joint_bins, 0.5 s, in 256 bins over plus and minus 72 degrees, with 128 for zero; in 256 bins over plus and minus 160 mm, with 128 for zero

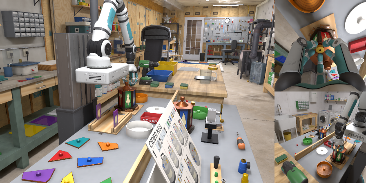R joints -82 23 130 -2 34 160, 117 364 179, 0 -12 -99, 24 -96 12, 34, tips 0 -25 146, 24 -8 146, 14 20 146, -15 20 147, -24 -8 147. Torso joints 791. Base. Camera 661 -1177 554, -29 92 -26, 95 30 1

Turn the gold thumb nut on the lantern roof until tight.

128 128 128 128 129 33 56 128 128 128 128 128 128 128 128 128 128 128 128 128 128 128 128 128 128 128
